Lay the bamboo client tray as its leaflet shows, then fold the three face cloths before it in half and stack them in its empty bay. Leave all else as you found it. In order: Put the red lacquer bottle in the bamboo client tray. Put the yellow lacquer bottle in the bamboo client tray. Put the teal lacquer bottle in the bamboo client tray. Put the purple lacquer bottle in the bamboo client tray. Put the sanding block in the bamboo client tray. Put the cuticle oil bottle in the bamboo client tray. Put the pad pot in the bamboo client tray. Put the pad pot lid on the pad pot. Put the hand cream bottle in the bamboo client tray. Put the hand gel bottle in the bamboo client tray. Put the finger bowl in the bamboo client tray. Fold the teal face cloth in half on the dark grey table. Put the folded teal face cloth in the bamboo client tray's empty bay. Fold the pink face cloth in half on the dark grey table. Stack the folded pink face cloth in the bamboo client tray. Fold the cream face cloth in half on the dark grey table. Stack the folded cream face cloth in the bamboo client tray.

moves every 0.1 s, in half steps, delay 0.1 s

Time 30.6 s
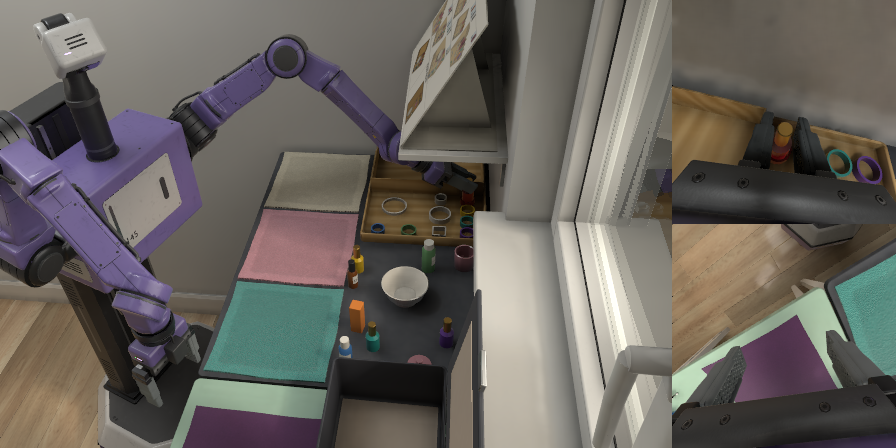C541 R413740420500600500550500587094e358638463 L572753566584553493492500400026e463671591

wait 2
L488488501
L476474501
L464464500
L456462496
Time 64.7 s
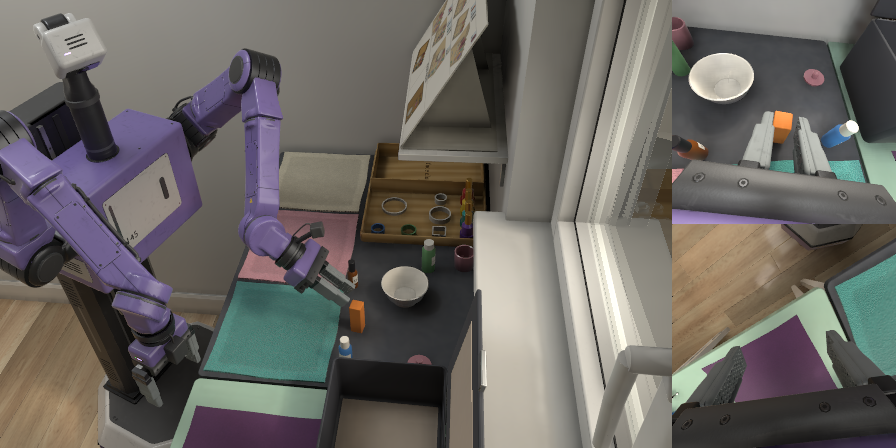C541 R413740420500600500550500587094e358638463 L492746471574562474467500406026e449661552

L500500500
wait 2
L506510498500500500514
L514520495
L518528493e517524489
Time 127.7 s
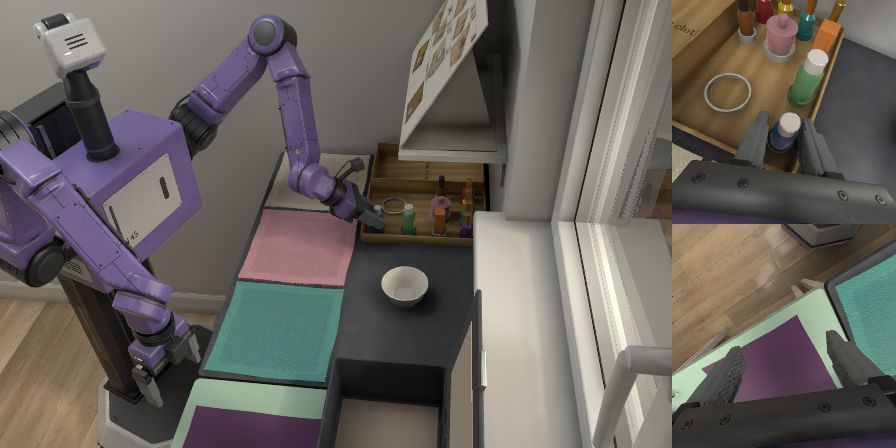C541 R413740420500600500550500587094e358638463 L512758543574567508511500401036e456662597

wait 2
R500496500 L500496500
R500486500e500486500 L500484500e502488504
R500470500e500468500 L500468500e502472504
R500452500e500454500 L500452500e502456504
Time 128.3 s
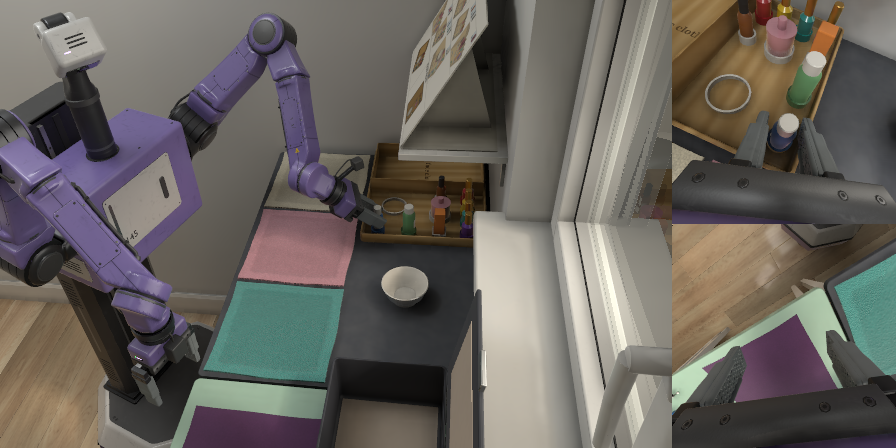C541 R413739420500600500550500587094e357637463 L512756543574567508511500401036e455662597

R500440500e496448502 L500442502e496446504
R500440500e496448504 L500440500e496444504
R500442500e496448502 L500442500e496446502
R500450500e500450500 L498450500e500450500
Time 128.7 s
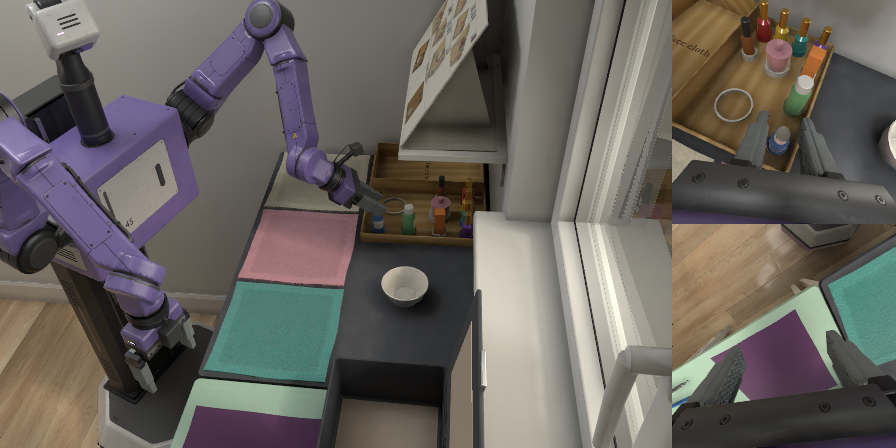C541 R413728420500600500550500587094e357629463 L512746543574567508511500401036e455653598

R500450500e500450500 L500452500e500450500
R500452500e500450500 L500452500e500452498
R500452500e500450500 L500452500e500452498
R498454500e500452500 L500452500e502452498
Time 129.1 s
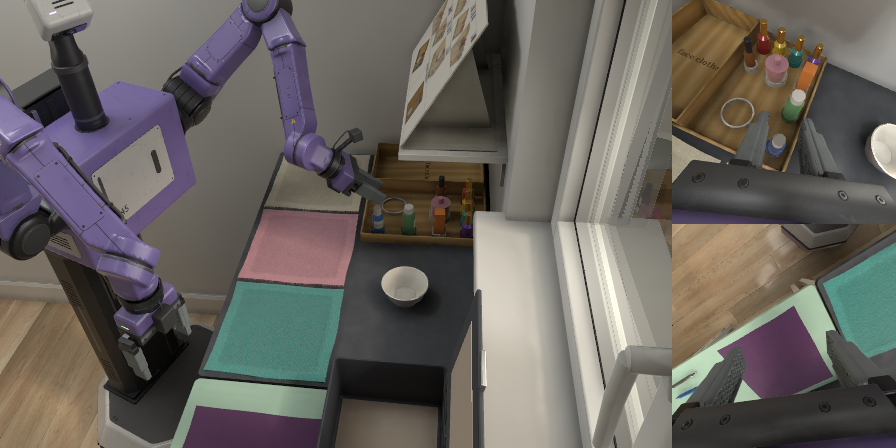C541 R413719420500600500550500587094e357620463 L512737543574567508511500401036e455644598

R500460500e504452498 L500460500e504456496
R500474500e506462496 L500474500e508468496
R500488500 Le506484496
hold
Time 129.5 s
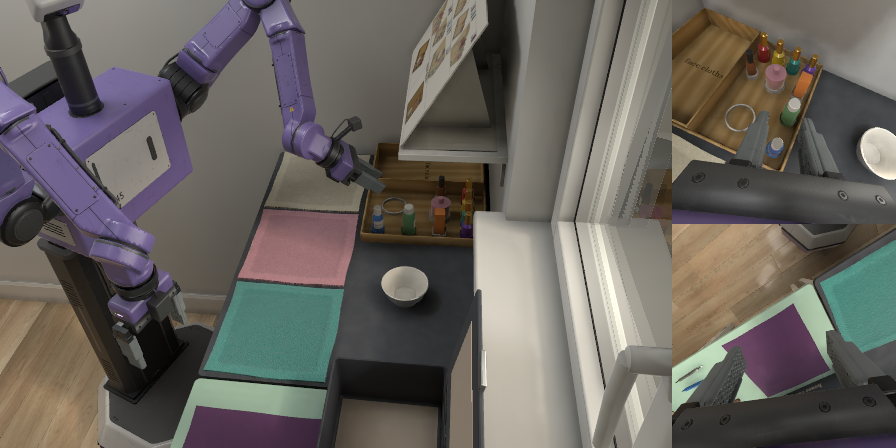C541 R413713420500600500550500587094e357611463 L512730543574567508511500401036e456636597

hold
hold
hold
hold
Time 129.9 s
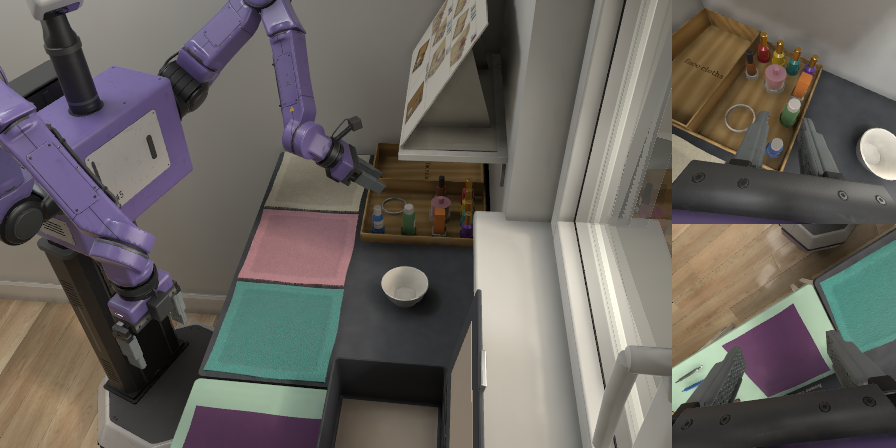C541 R413713420500600500550500587094e358610463 L512730543574567508511500401036e456635597

L500506500498494504500
L502516500493484512500e503496476
L502528494487472519500e504492458
L499536484481462525500e505490440
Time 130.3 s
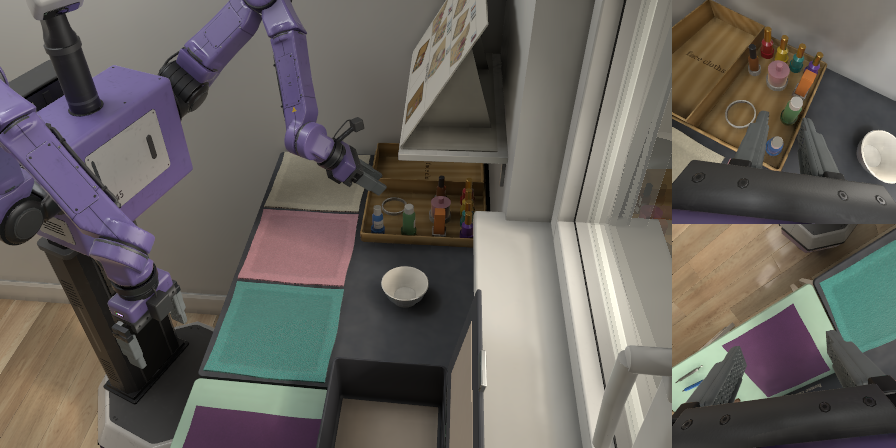C541 R413713421500600500550500587094e358610463 L512732543570570511517498402036e456635596

L494542464472452531500e506492426
L491542439464446532500e504496414
L488540411454442532500e503502406
L486534385448440530500e501506404
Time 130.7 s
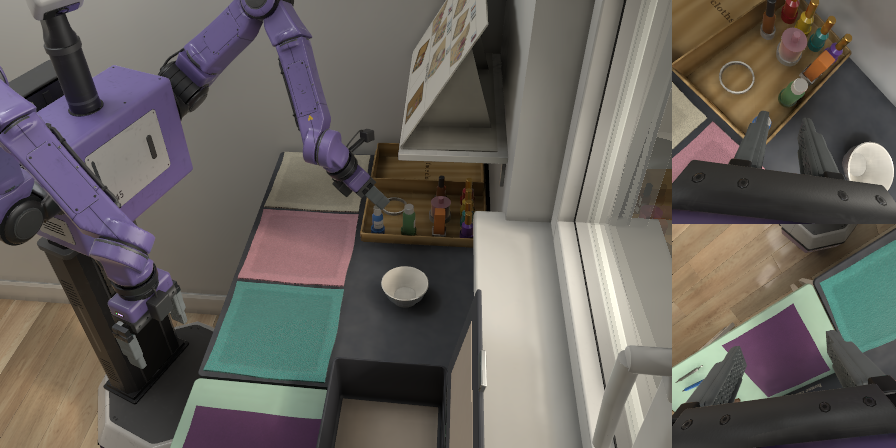C541 R413713420500600500550500587094e358610463 L512740536552584516547487413036e457634583

L483526365445442527500e497512406
L481518353445448525500e494516414
L483512357449456520500e494518424
L486504375457464516500e493516440
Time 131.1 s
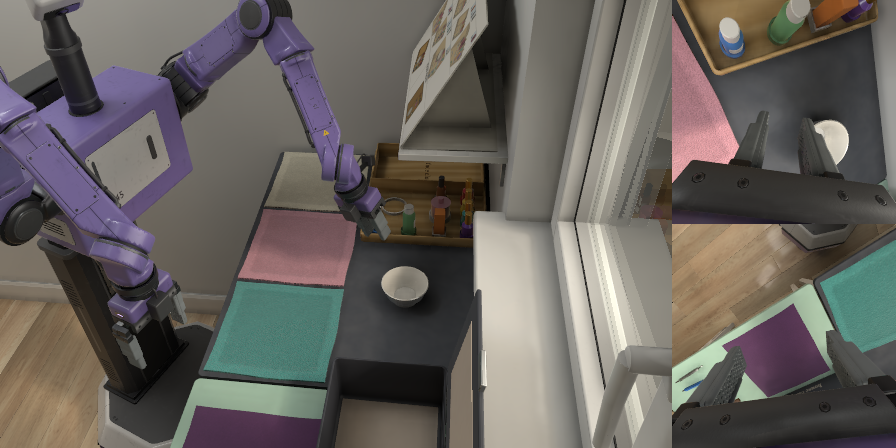C541 R413713420500600500550500587094e357611463 L509745512533594501577473442036e457636565

L489500407467474510500e494512458
L493498444480484507500e495508476
hold
hold
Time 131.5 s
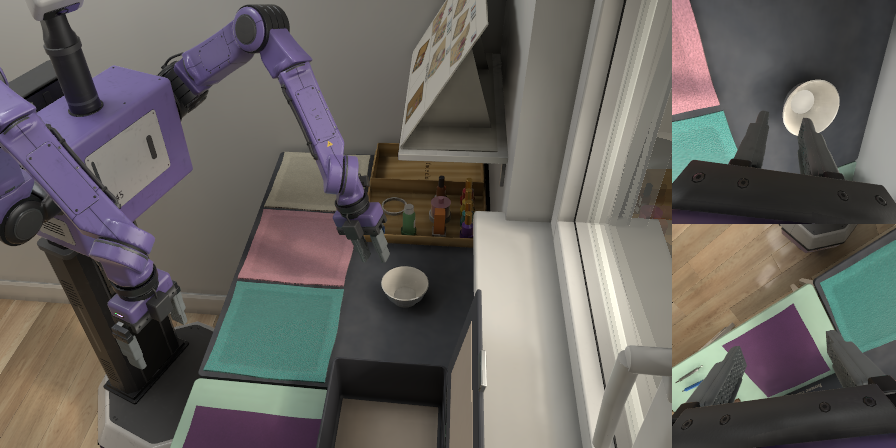C541 R413713420500600500550500587094e358611463 L507745496528595488587469460036e456638556

L500500502
hold
hold
L504514498500500500486
L508530496
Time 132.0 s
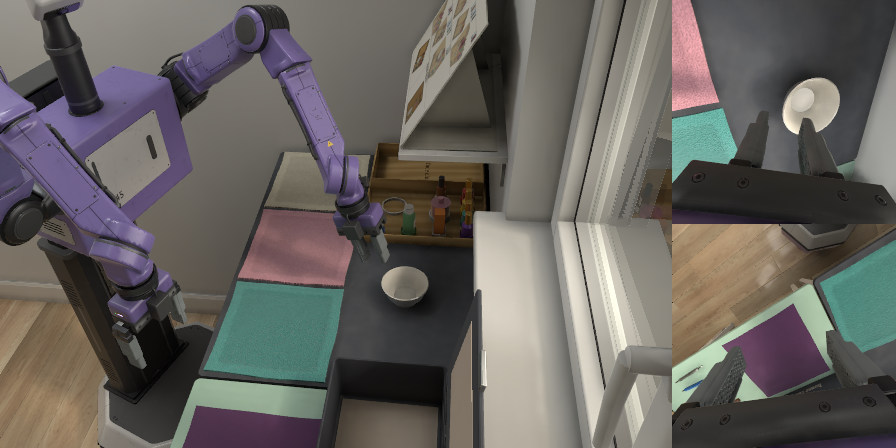C541 R413713420500600500550500587094e357611463 L507745496528595487587469461036e456638556

L514546495
L516550493
L514546493
L510538494
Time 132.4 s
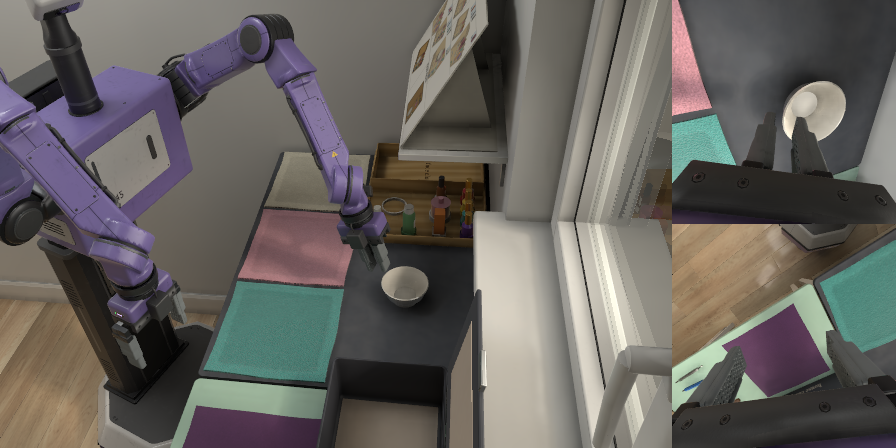C541 R413713420500600500550500587094e357611463 L509752495528595488587469461022e458643553

L508530496
L508528496
L508526496
L508524496
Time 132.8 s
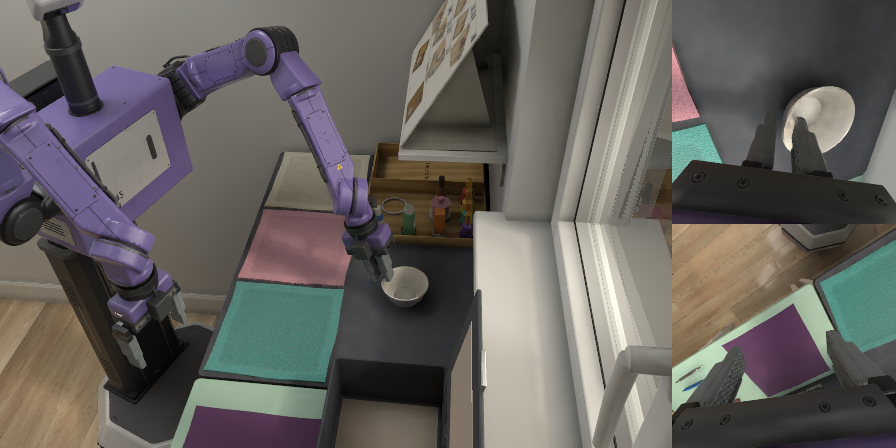C541 R413713420500600500550500587094e357611463 L511758494528595488587469461022e460648551

hold
L502506500
hold
hold
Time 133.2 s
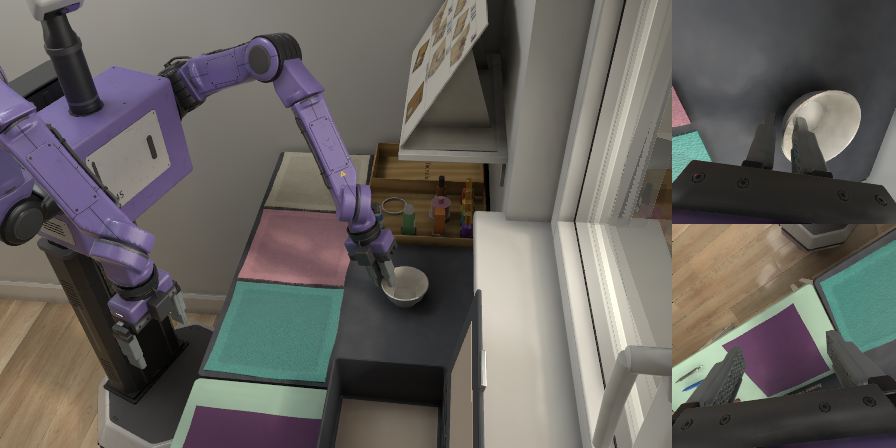C541 R413713420500600500550500587094e357611463 L512761493528595488587469461022e461651549

L500500500500500500494
hold
L500500500500500500494
hold
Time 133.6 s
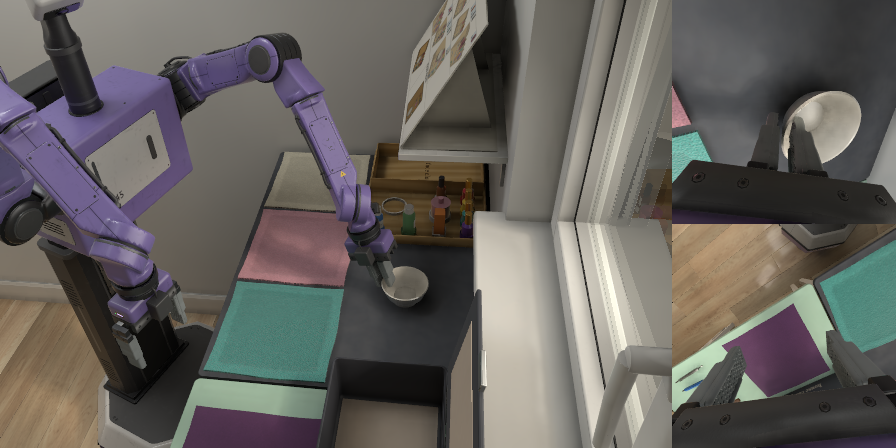C541 R413713420500600500550500587094e357611463 L512761494528595488587469461010e461651549

L498500500500500500497
hold
L498500500500500500497
hold
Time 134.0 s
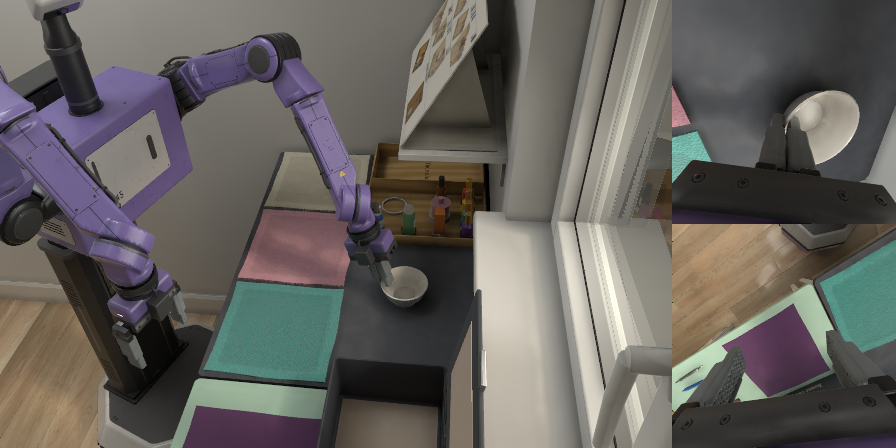C541 R413713420500600500550500587094e357611463 L512761493528595487587469461006e460651549

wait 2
L500492500
L500482500
L500470500
L500468500
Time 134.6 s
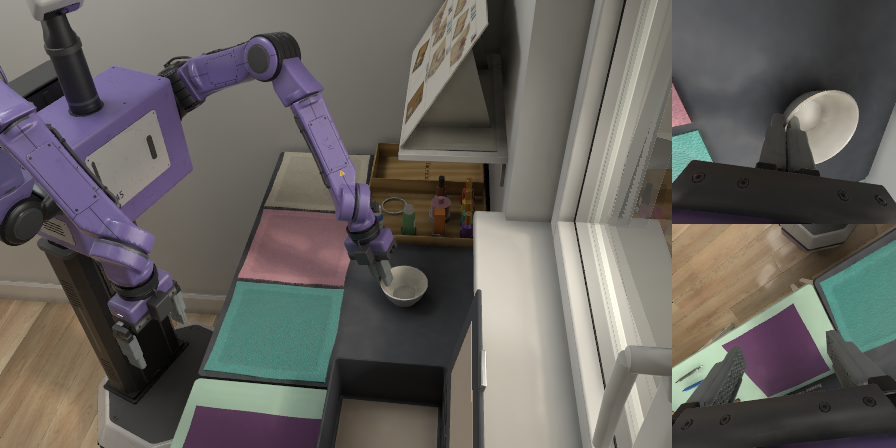C541 R413713420500600500550500587094e357611463 L512760493528595488587469461006e460650550

L500468502
L500472500
L500482500500500498500
L500492500
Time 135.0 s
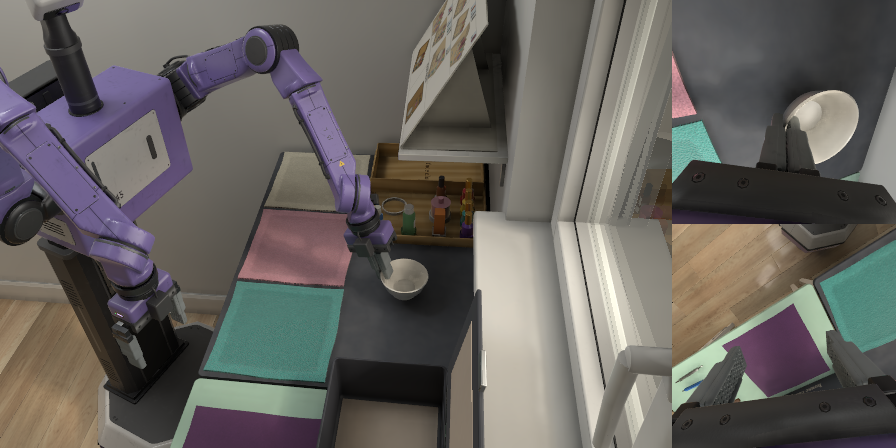C541 R413713420500600500550500587094e357611463 L512755494528595487587469461006e459647552

hold
hold
hold
L500482508500498500500
L497462518500496498500
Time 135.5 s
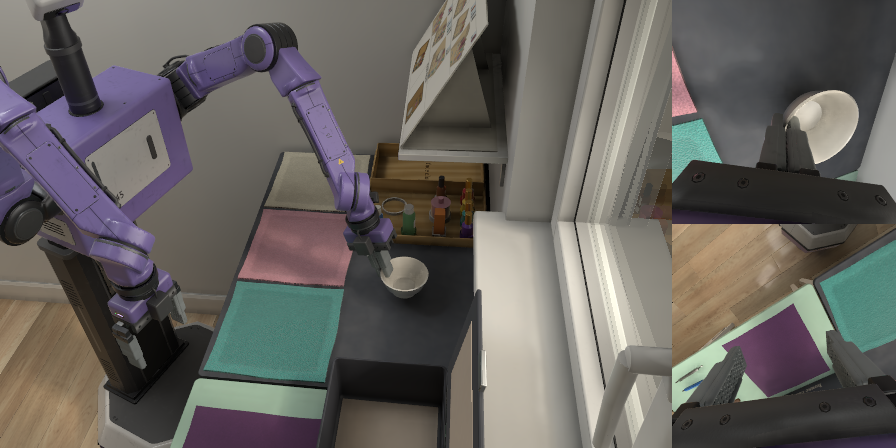C541 R413713420500600500550500587094e357611463 L512754494529595488587469461006e459646552

L497438530498492498500
L494426538498490498500
L494420548500486498500
L495426560500482500500
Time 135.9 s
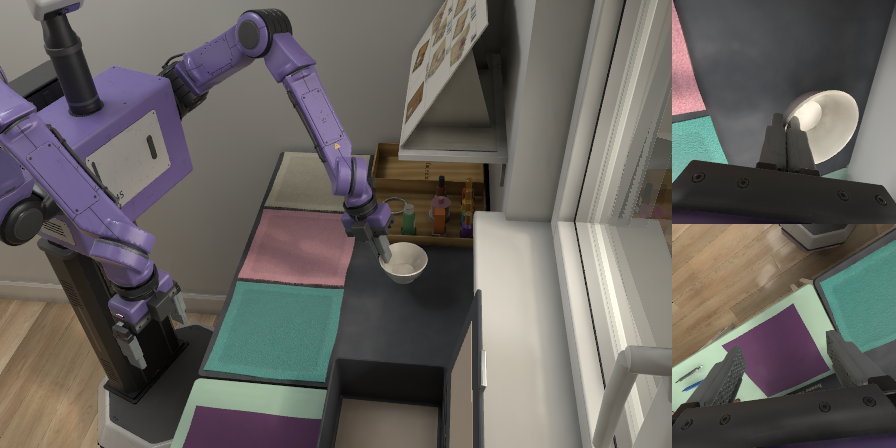C541 R413713420500600500550500587094e358611463 L511745498530595488588468464006e456639556

L496442580500476500500e471448553
L499458598500468500500e471452553
L500478614500462500500
L500492620500458500500
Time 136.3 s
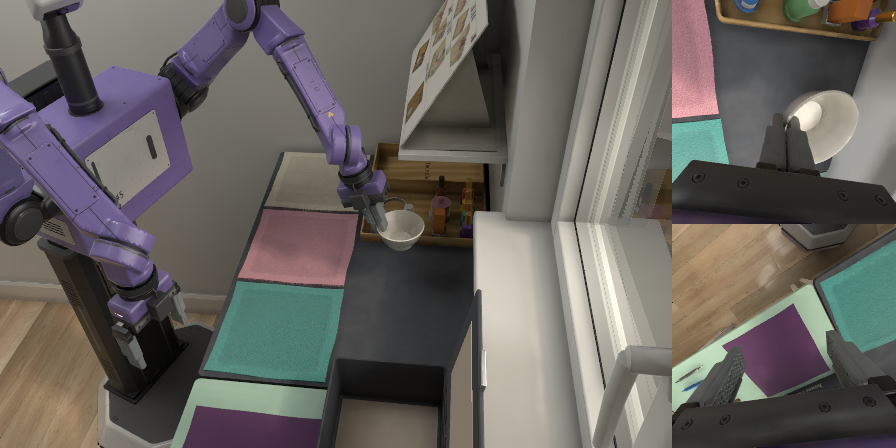C541 R413713420500600500550500587094e358610463 L511734511532595492592467477006e451629565

L500500622500458500500
L502502622502458500500
L502502624502458500500
L500504624502458500500
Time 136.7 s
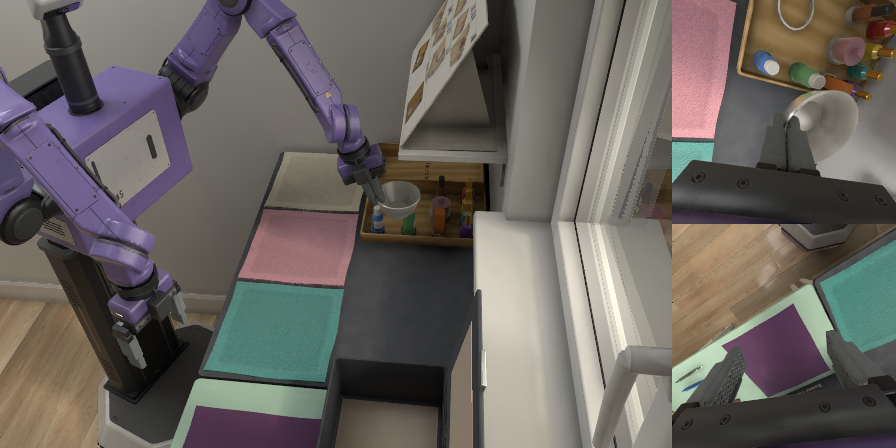C541 R413713420500600500550500587094e358610463 L511733533533595500594467501006e446623571

L500508616500458500500
L501518602500462500500
L504536576500468500500
L504556550502474500504
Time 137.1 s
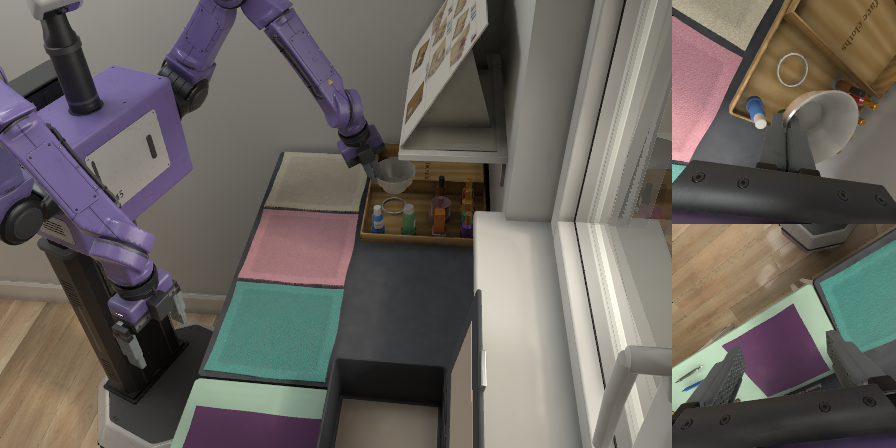C541 R413713421500600500550500587094e358610463 L511734554531595508591468525006e443621575

L505566526502482500500
L505566514502486498500
L504558506
L502548504500496498500
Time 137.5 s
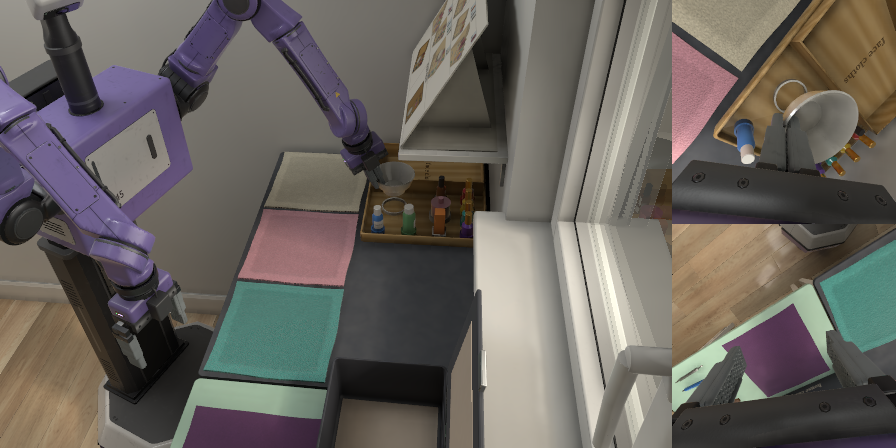C541 R413713420500600500550500587094e358610463 L512745561529595513587468537006e448626569

L500540502
L498536502
L498524500
hold
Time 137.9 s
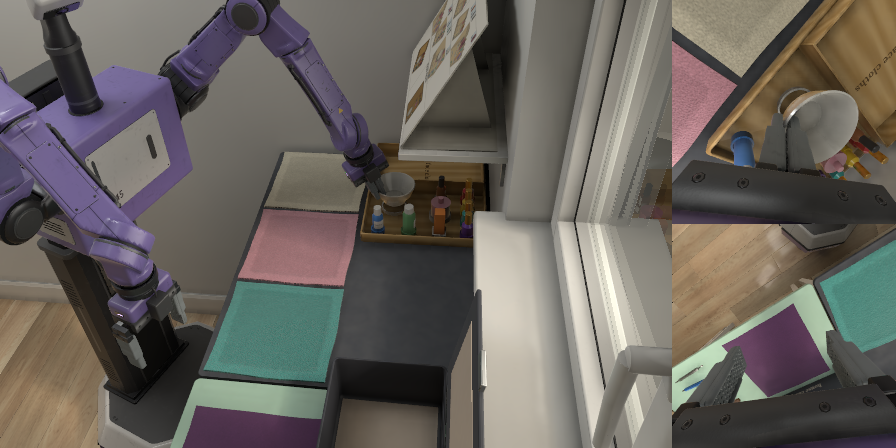C541 R413713420500600500550500587094e358610463 L512754561530595514586467538006e452631564

hold
hold
hold
hold
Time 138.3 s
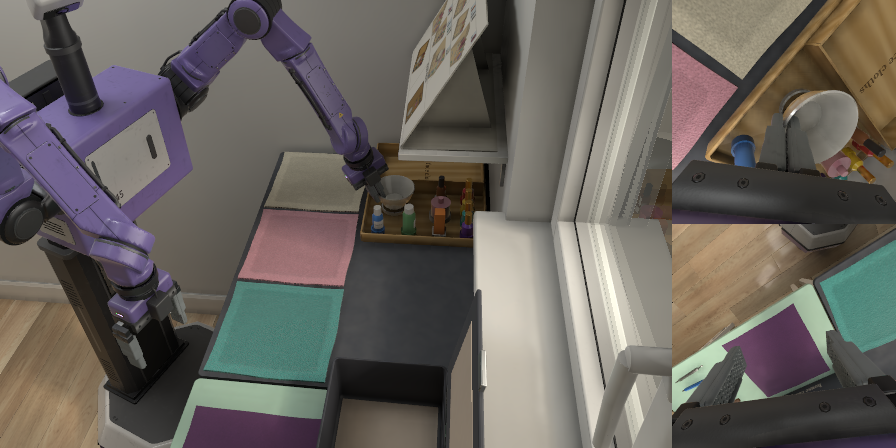C541 R413713420500600500550500587094e358610463 L512755561530594514586467538006e453632563

L500502500
L500506500
L500510500
L500512500
L500512500
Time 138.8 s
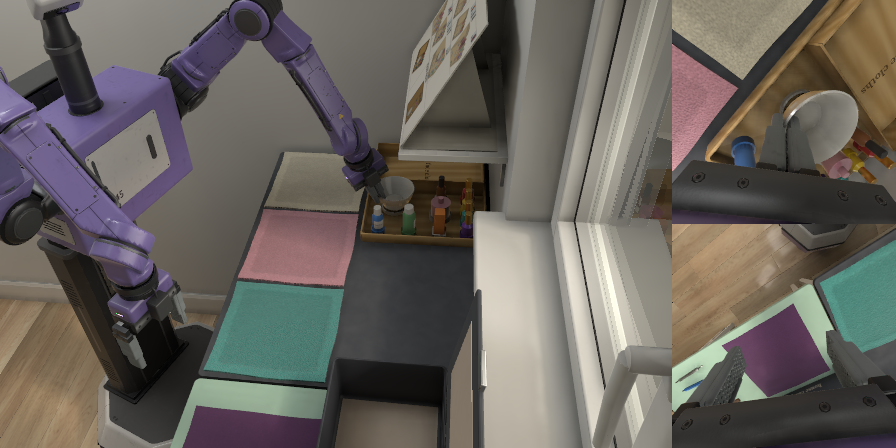C541 R413713420500600500550500587094e358610463 L512756561530594514586467538006e453632562

L498512500
L500510500
L500510500
hold
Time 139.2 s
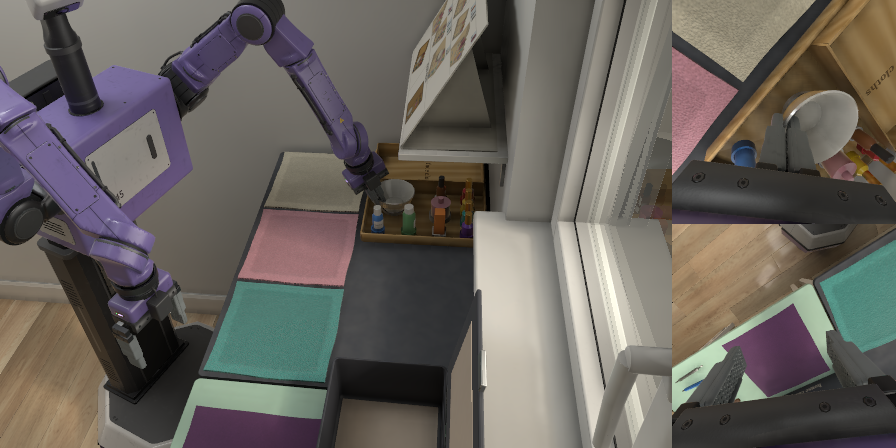C541 R413713420500600500550500587094e358610463 L512759561530594514586467538006e454634561

hold
L498502502
hold
hold
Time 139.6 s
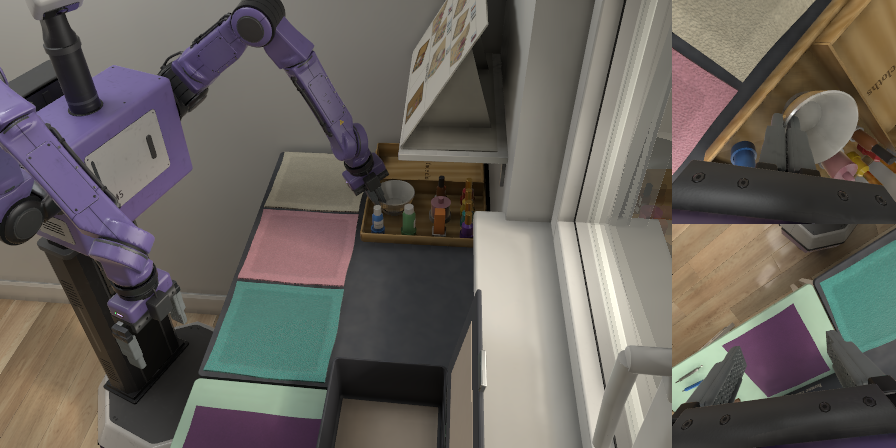C541 R413713420500600500550500587094e358610463 L512759561530594514586467538006e454634560

L498502502500500502518
hold
L500502500
hold
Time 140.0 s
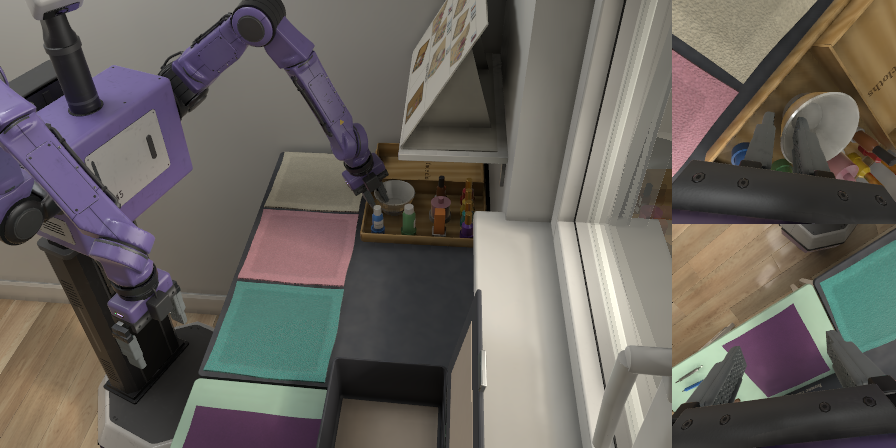C541 R413713420500600500550500587094e358610463 L512759561530595514586467538024e455634561

hold
hold
Le503500514
Le508500532
Le514500547
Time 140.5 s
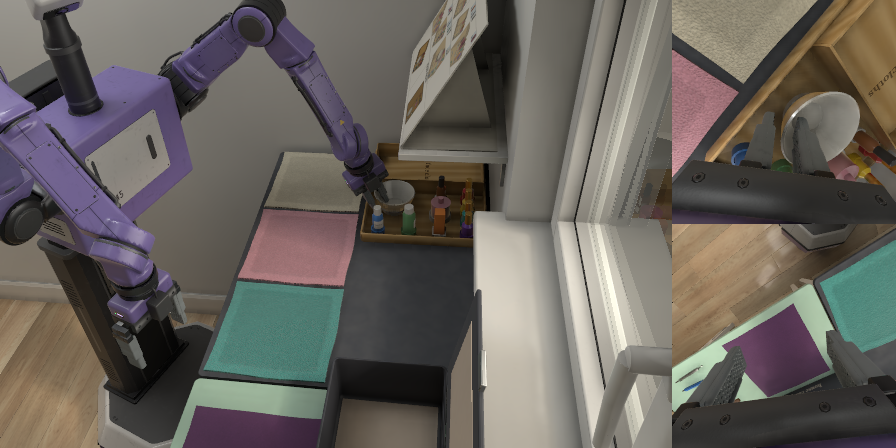C541 R413713420500600500550500587094e358610463 L512760561529595514586467538024e455635561

Le517502557
Le519506567
Le518512579
Le520518589
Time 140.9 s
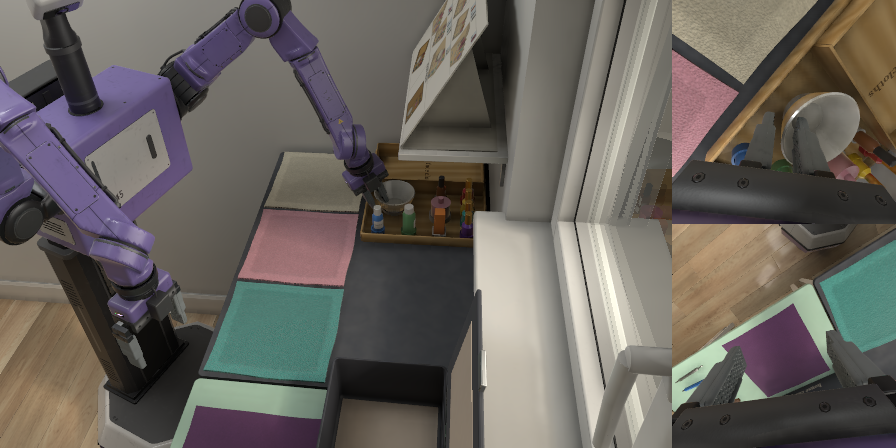C541 R413713420500600500550500587094e358610463 L512760561529595514587468538024e458635571

Le519528595
Le517536599
Le515548601
Le513558599
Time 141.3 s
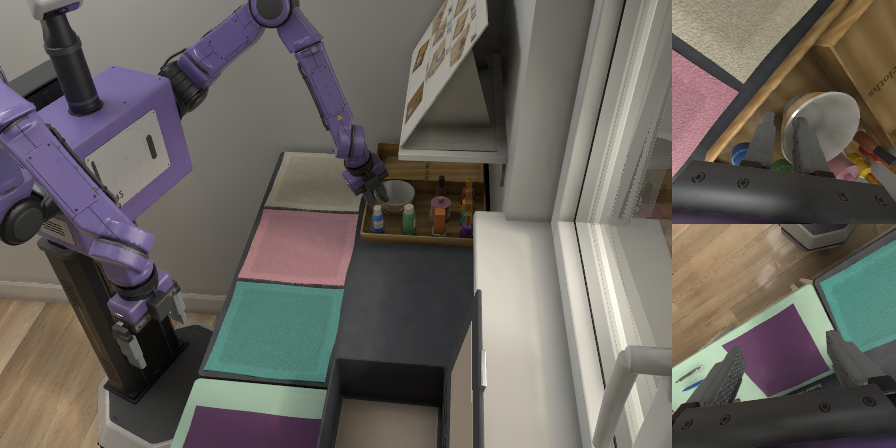C541 R413713420500600500550500587094e358610463 L512759561529595514586467538024e461639588

Le509566597
Le506572588
L500500500e502578580
Le499580570
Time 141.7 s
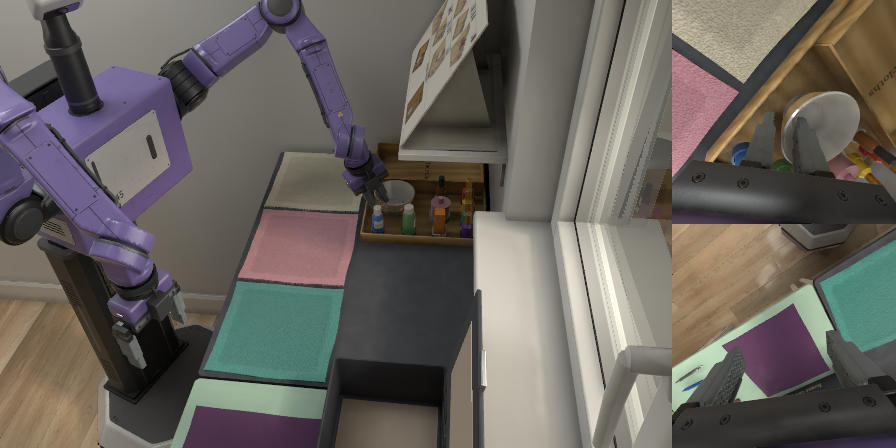C541 R413713420500600500550500587094e357610463 L512759561530595514586467538024e463650605

Le495580562
Le494576550
Le492572542
L500500500500500500500e490566536
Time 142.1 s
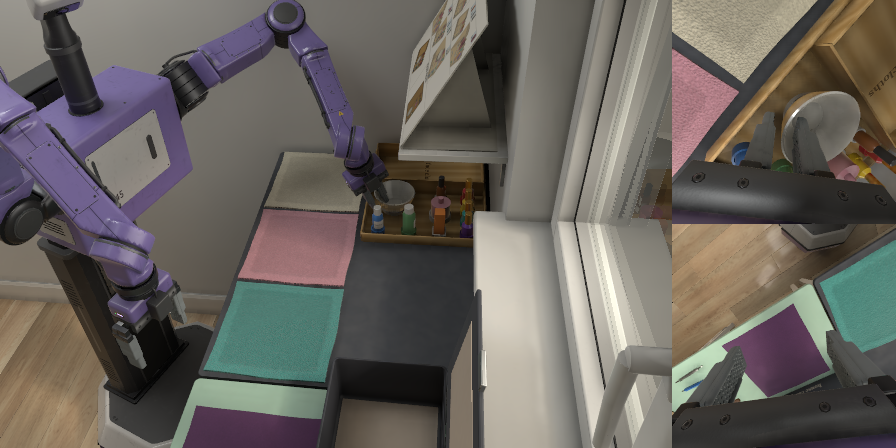C541 R413713420500600500550500587094e358610463 L512759561529595514586467538024e462664617

L498494500e491548526
L492478498e491518516
L486458493e489496513
L482444491e489488511
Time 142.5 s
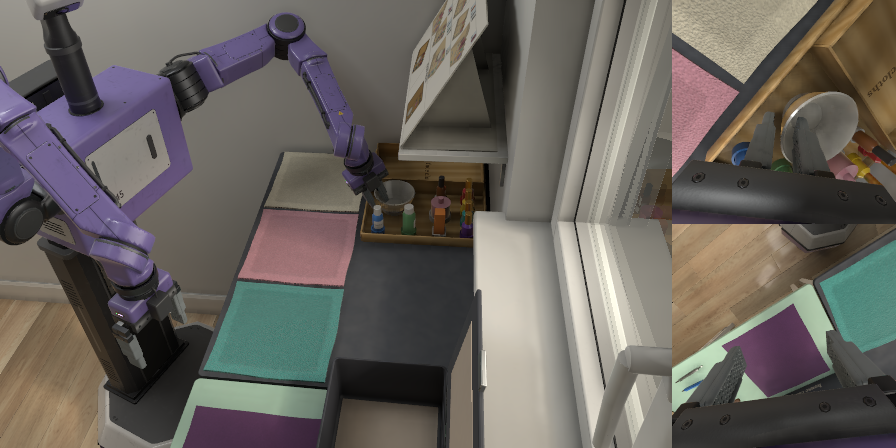C541 R413713421500600500550500587094e358610463 L512758561529595514586468538024e460673622

L477440487500498502500e489490513
L473444479498494504500e496488504
L464452466496488506500e505478488
L449466443491480512500e515472473
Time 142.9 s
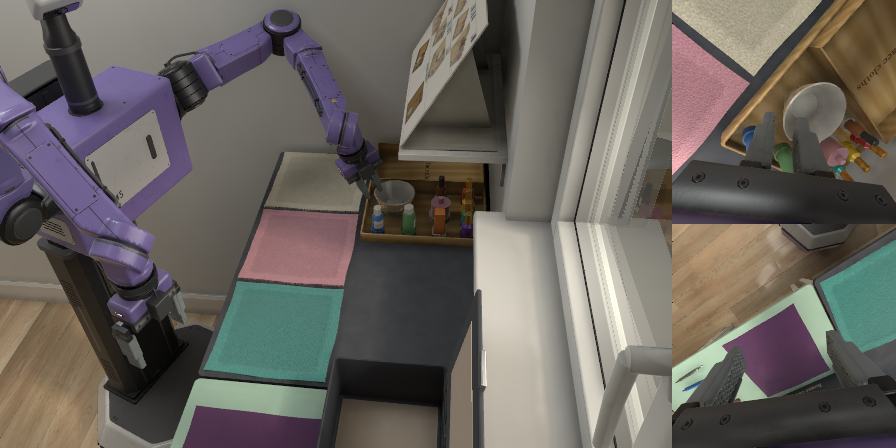C541 R413713420500600500550500587094e358610463 L508748559529595514586468540024e459671624

L436474425487474515500
L428480412485468519500
L424482408485466521500
L423484402485464521500
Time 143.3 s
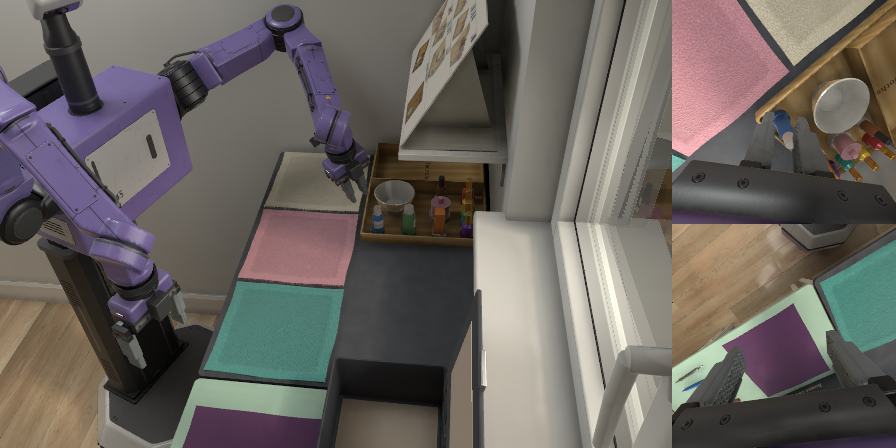C541 R413713420500600500550500587094e358610463 L497742547519598511581478554024e462666618

L423488398485464519500e525472431
L425492392485464517500e524476427
L429498388487466513500e524482415
L434502385489470511500e521482403
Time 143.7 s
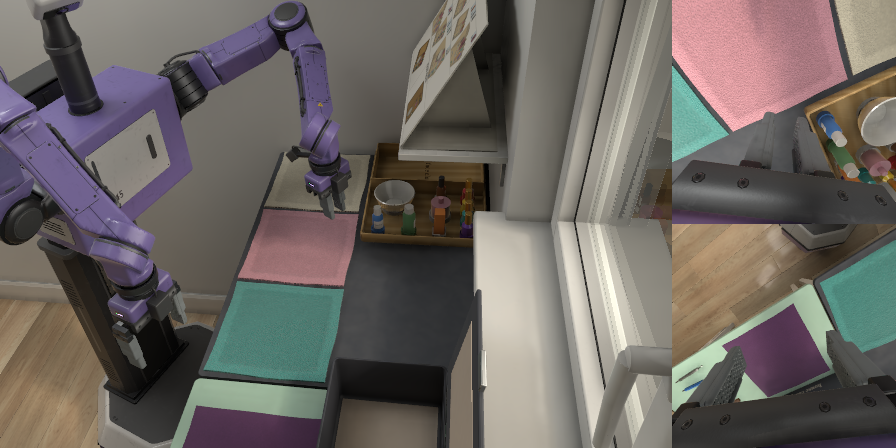C541 R413713420500600500550500587094e358610463 L484740529506600505569492572024e467660605

L440508383492472508500e517484393
L444514381494474504500e512490384
L448518379496474502500e506494380
L450522381498476502500e498502376
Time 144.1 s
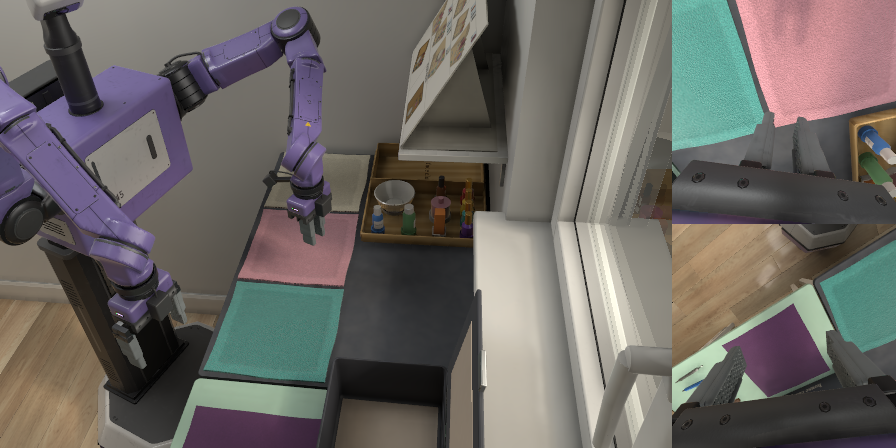C541 R413713420500600500550500587094e358610463 L473741508501600501555499584024e470656586

L452522381498476500500e490508377
L452522381498476500500
L452522380498476500500
L452520380498476500500e464520382
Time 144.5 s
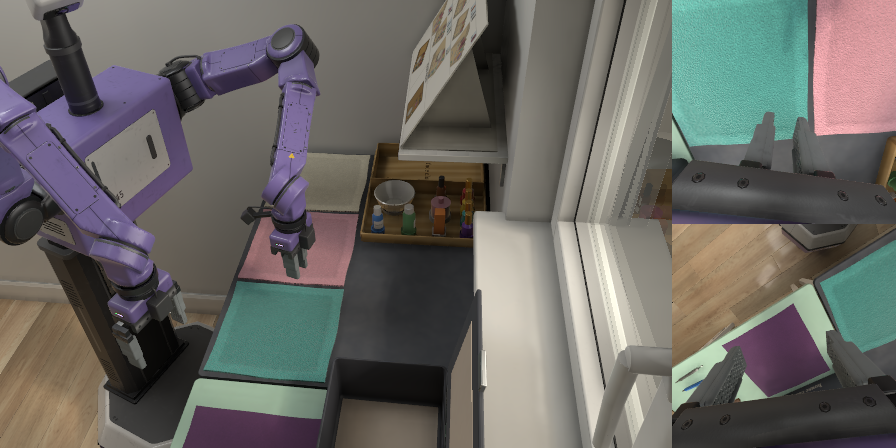C541 R413713420500600500550500587094e358610463 L464745487500600501541499591024e468657564

L452522380498478500500e458530386
L452522381498478500500e451536393
L453522388496478498500e445538397
L459524400496480498500e446542413
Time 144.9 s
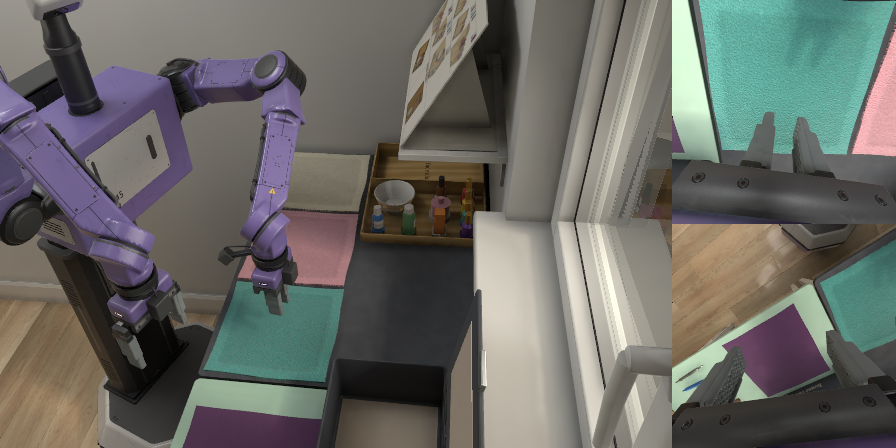C541 R413713420500600500550500587094e358610463 L455749466499600501528499596024e461662542

L468530416496484498500e453550430
L481542441498490500500e466556452
L490550463
L499550480
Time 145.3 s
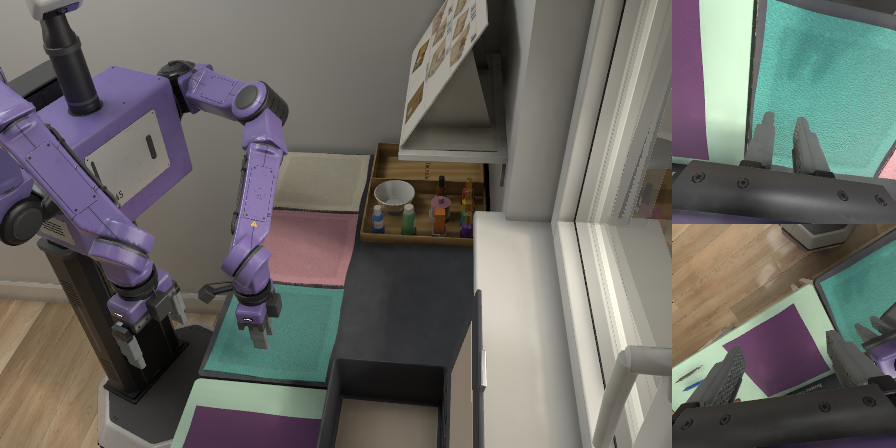C541 R412713420500600500550500587094e358610463 L448754450500600501517499599024e452670529

L500540490
L500522496
hold
hold
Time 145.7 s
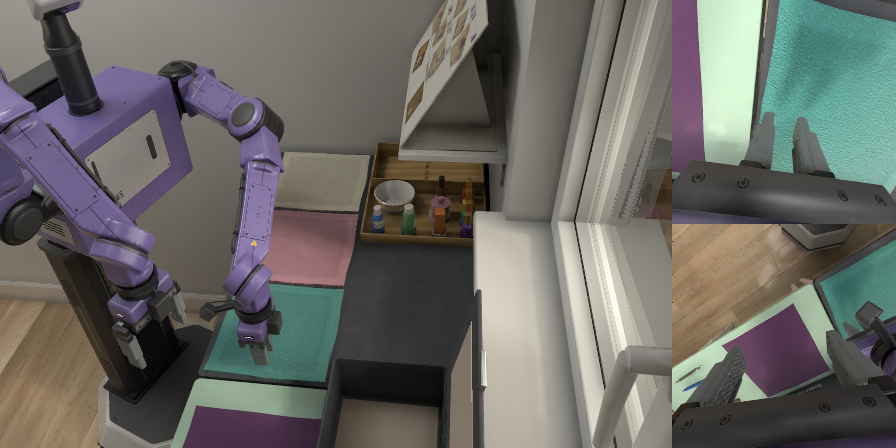C541 R413713420500600500550500587094e358610463 L448762448500600501517499599024e450676526

L502510500498500500518
L502522500
L500528500500500500500
L498526500
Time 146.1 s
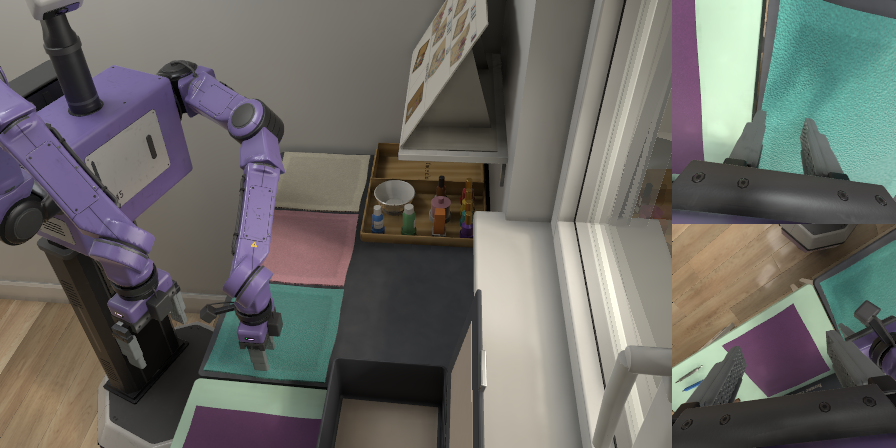C541 R413713420500600500550500587094e358610463 L448763448500600500517500599042e450677526

L500520500
L500514500
L500510500
L500510500
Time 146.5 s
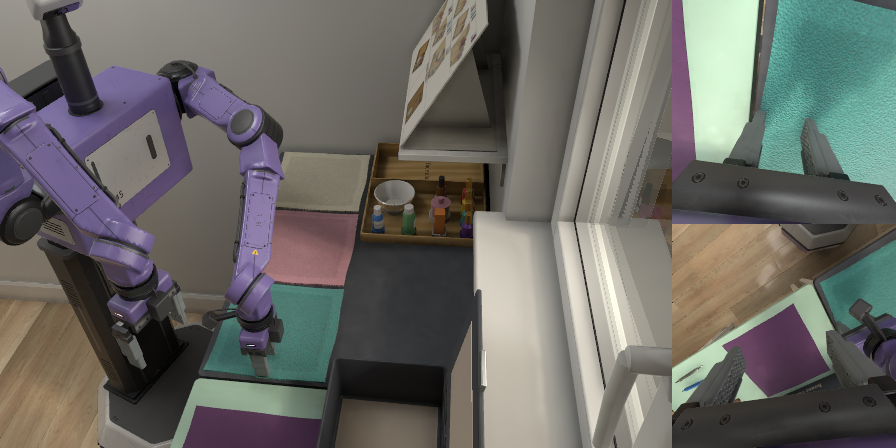C541 R413713420500600500550500587094e358610463 L448767448500600500517500599042e449679525

hold
hold
hold
L500502500500500500497
